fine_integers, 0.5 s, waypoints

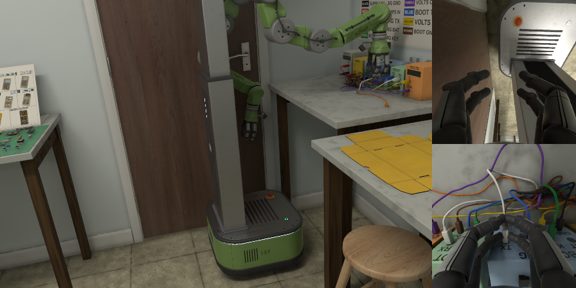R 585 -165 926, -1 0 -100, 0 100 0, 0, tips 19 -2 146, 18 7 146, -18 13 145, -18 -8 146. L 56 192 600, -25 0 -97, 0 -100 0, 50, tips 18 33 146, 18 -33 146, -18 -33 146, -18 33 146. Base. Camera -408 -1714 1305, 14 93 -35, 98 -19 -10
58468,-16540,92563,12,-31347,-15,0,1910,-220,14595,1842,683,14616,-1842,1304,14527,-1842,-816,14557,5573,19183,59993,-31163,-18,3921,4997,1842,3310,14636,1842,-3287,14640,-1842,-3287,14640,-1842,3286,14639,0,0,0

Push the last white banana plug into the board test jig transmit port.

58331,-16928,94146,-184,-31408,35,1372,1832,-1934,14586,1842,1813,14551,-1842,1917,14538,-1842,-1835,14566,5635,19193,59980,-31161,-16,3932,5036,1842,3289,14632,1842,-3258,14696,-1842,-3257,14696,-1842,3258,14695,-5,0,0
